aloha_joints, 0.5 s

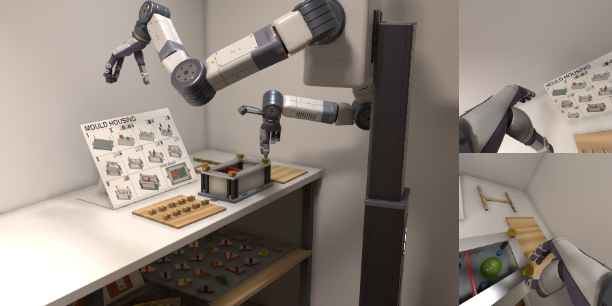R joints -15 17 -15 119 -25 -98 85, 354 -302 131, 0 0 -100, 35 -94 0, 34, tips 15 22 124, 24 71 126, 6 71 125, -10 40 64, -21 39 58. L joints 59 16 -39 87 27 -94 34, 671 100 427, 0 0 -100, -100 5 0, 96, tips 15 12 123, 21 -106 124, 4 -106 125, -13 -107 122, -28 -104 102. Torso joints 915. Base. Camera -273 1722 666, 34 -91 -25, -94 -35 0
[1.030, 0.272, -0.686, 1.511, 0.470, -1.634, 0.600, 1.00, 0.015, 0.012, 0.123, 0.021, -0.106, 0.124, 0.004, -0.106, 0.125, -0.013, -0.107, 0.122, -0.028, -0.104, 0.102, -0.263, 0.302, -0.263, 2.070, -0.441, -1.704, 1.492, 0.35, 0.015, 0.022, 0.124, 0.024, 0.071, 0.126, 0.006, 0.071, 0.125, -0.010, 0.040, 0.064, -0.021, 0.039, 0.058, 0.915, 0.000, 0.000, 0.000]

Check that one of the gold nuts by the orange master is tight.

[1.031, 0.272, -0.686, 1.511, 0.470, -1.634, 0.599, 1.00, 0.015, 0.012, 0.123, 0.021, -0.106, 0.124, 0.004, -0.106, 0.125, -0.013, -0.107, 0.122, -0.028, -0.104, 0.102, -0.244, 0.450, -0.448, 2.161, -0.334, -1.513, 1.234, 0.36, 0.015, 0.022, 0.124, 0.024, 0.072, 0.126, 0.006, 0.071, 0.125, -0.010, 0.040, 0.066, -0.021, 0.039, 0.060, 0.915, 0.000, 0.000, 0.000]
